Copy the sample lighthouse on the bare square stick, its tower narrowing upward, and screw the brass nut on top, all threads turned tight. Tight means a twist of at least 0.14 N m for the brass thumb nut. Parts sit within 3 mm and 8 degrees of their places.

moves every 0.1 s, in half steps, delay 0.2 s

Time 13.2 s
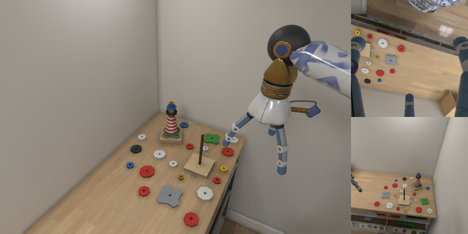C534 R552594361500600500435500424142t500418647i571541647m429541647e611561313

hold
R500494500
R500482500e500482500
R500466500e500464500
R500452500e498456501
R500448500e496458502
R500452500e498458501
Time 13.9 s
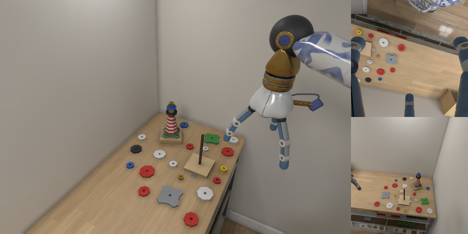C534 R552587361500600500435500424142t500418647i571541647m429541647e610554314

R500458500e500458500
R500462500e502458499
R500470500e505458497
R500484500e505472497
hold
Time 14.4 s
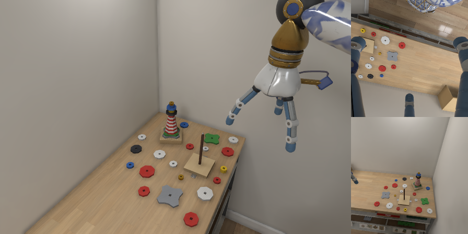C534 R552575361500600500435500424142t500418647i571541647m429541647e610543313

hold
hold
hold
hold
B503498500
B508493500
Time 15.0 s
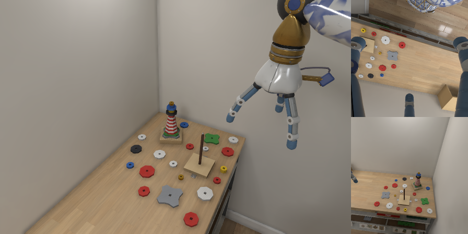C534 R552575361500600500435500424142t500418647i571541647m429541647e611542313

B514486500
B521480500
R502500504 B527475500
B532470500
B536465500
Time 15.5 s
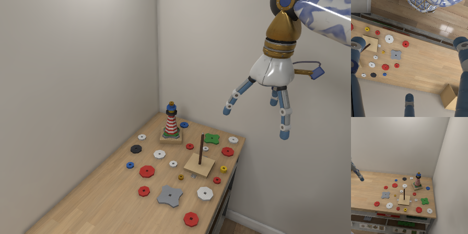C534 R550575374500600500435500424142t500418647i571541647m429541647e609542326

B540462500
B543460500
B545458500
B545457500
B545457500
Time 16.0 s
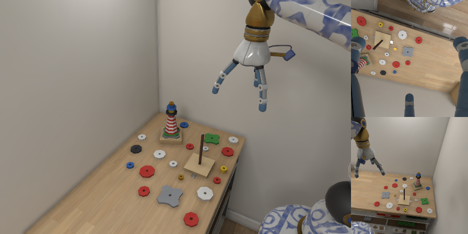C534 R547575404500600500435500424142t500418647i571541647m429541647e606542356

B544458500
B542460500
B539463500
B535467501
B531471501
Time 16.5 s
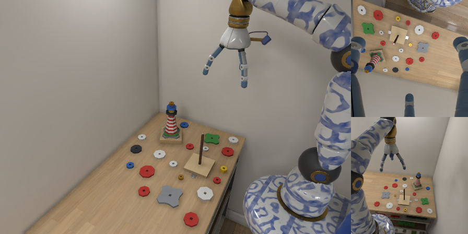C534 R544575437500600500435500424142t500418647i571541647m429541647e603542388

B525476500
B519482500
B513488500
hold
hold
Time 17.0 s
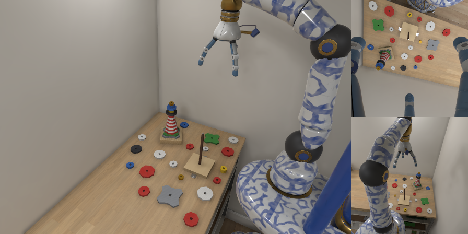C534 R542575454500600500435500424142t500418647i571541647m429541647e601542406

hold
hold
hold
hold
Rt500502500i503502498m502499500
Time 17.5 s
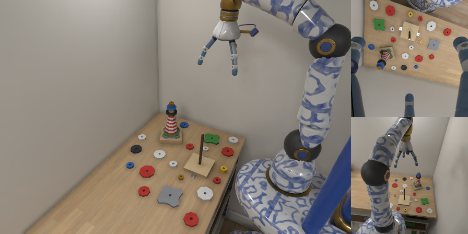C534 R542575454500600500435500424142t500418647i571541647m429541647e601542406

Ri514508491m505497501
Rt500522506i515509491m516491505
Rt500524507i513508492m516491505
Rt500524505m517490503
Rt500525502m515491502
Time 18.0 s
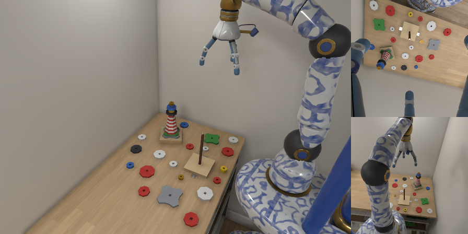C534 R542575454500600500435500424137t500436652i585549638m442534651e601542406

Rt500525501i501500499m512493501
Rt500525499m510494500
Rt500524497m507496499
Rt500523495m505497499
Rt500517495m505497498
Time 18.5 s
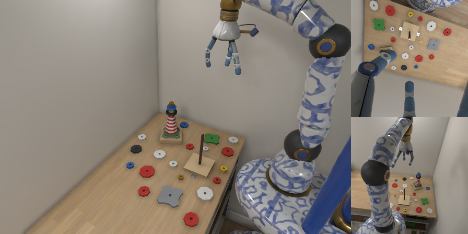C534 R542575454500600500435500424099t500474653i588551636m460523652e601542406

Rt500510495m505497498
R497502499
R486514491500502500500m504498498
R473530482501506502500
R459546474500516504500m503498498
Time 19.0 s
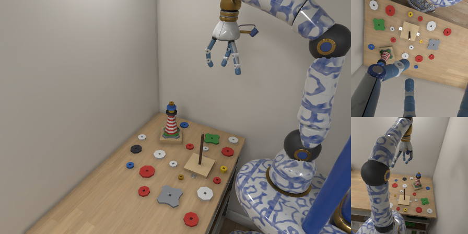C534 R541576453500600500435500424083t500492646i588551636m467519649e601542406

R449560468499528507500m503498498
R443572464499538512500
R441580461500544513500
R447586462503550514500
R449588466506556515500
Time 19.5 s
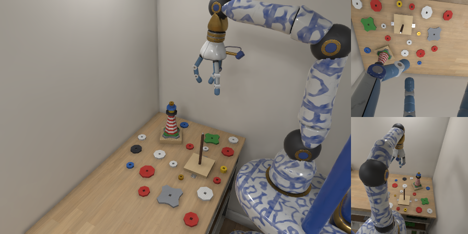C534 R527594444493600501416495446079t500492646i588551636m471517647e602541404

R454590468506558517500
R458592470509558518500
R464588474510558515500
R469584475509554513500
R475580477509550513500
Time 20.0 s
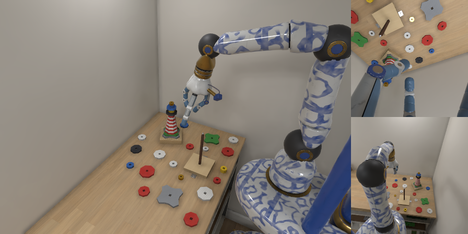C534 R514619436484598515401484496079t500492646i588551636m471517647e601542403

R480576479510548511500
R482574478511544508500
R482574478511542508500
R485574476511544508500
R488576472510544506500
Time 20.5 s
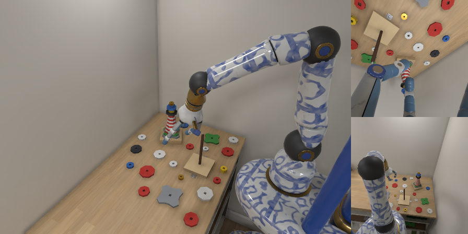C534 R509640430486594531410475537079t500492646i588551636m471517647e589543403

R486584469512546505500
R486590464513548503500
R487594457513548503500
R490600454513548503500
R490602446512546501500e404572444
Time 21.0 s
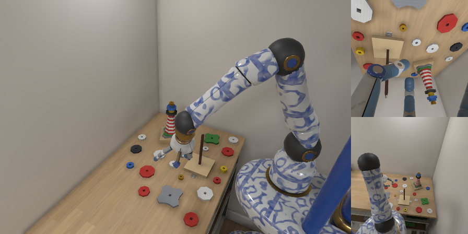C534 R506664422501589545435467568079t500492646i588551636m471517647e565553398

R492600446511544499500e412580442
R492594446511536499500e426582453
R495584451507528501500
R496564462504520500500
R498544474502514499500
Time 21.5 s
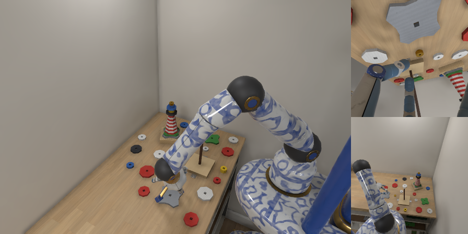C534 R504691407520584550464459584079t500492646i588551636m471517647e542574384

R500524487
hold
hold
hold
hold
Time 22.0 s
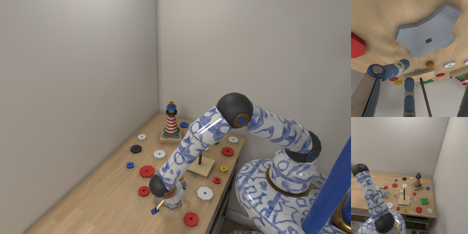C534 R504697404524584550469458585079t500492646i588551636m471517647e539580382

hold
R500484500
R496470497
R491466487
R480472474500502500500
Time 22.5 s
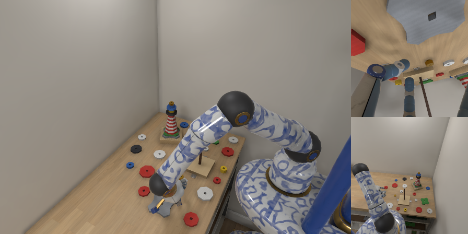C534 R504693403523584550469458585079t500492646i588551636m471517647e540578382

R469492462501506502500
R464516456501508502500
R467532463
R475534474500502500500
R487522489
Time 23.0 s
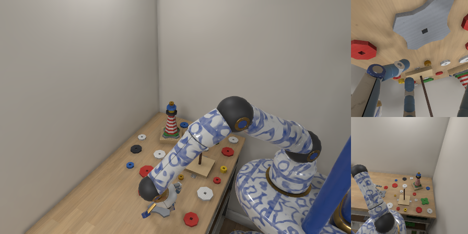C534 R496694394525584549472458586079t500492646i588551636m471517647e537584379

hold
hold
hold
R514512513500502500500
R526524525
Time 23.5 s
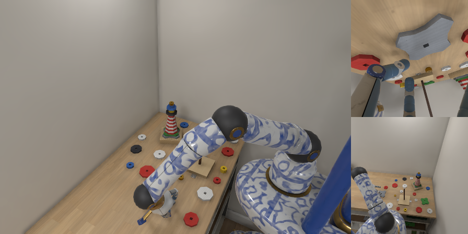C534 R494697392525584549473458586079t500492646i588551636m471517647e535588378

R522530520
R512530510
R504520503
hold
R500500500
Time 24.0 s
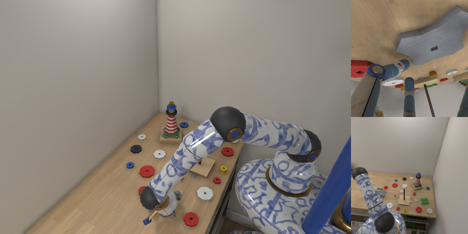C534 R499704396526584549474458587079t500492646i588551636m471517647e534589378

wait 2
R500504500
R500506500
R500508500
R500508500
R500508500
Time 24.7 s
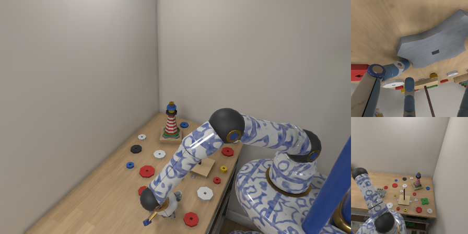C534 R498705396526584549474458587079t500492646i588551636m471517647e534590378

R500498500t500499501
Rt500497503
hold
Rt500499501
hold
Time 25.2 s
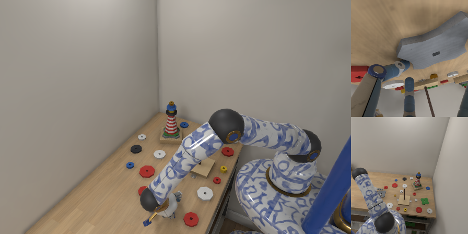C534 R498705396525584549474458587079t500492647i588551636m471517647e534590378

Rt500498499
Ri492496506
Rt500498498i487493508
Rt500498499i487493508
Rt500500501i491495505
Rt500502502i491494505
Rt500506501i490493506
Rt500507500
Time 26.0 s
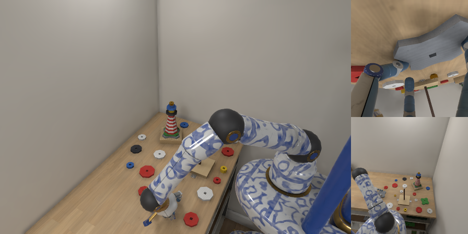C534 R498705396525584549474458587072t500490646i577545643m471517647e534590378

hold
Rt500505498
Rt500503496
hold
hold
